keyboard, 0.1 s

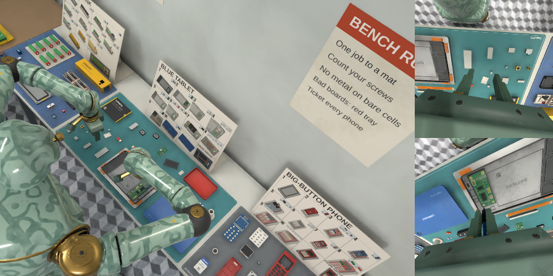R -51 1213 548, 14 99 10, -61 0 79, 11. L -278 1197 739, 0 100 0, -59 0 81, 43. Base. Camera 1282, 13 84 53, 99 -15 0

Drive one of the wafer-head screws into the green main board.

R> r1 e4 x11
